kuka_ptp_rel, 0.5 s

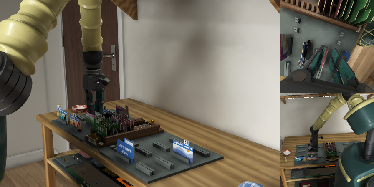R joints 135 -5 25 103 -24 -36 -28, 699 34 93, 0 0 -100, -93 36 0, 24. Torso joints 603. Camera -486 -1029 541, 80 56 -24, 57 -82 -2

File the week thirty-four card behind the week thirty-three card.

PTP_REL {A1 -0.45, A2 -0.16, A3 -0.15, A4 -0.14, A5 -0.07, A6 0.32, A7 0.03}
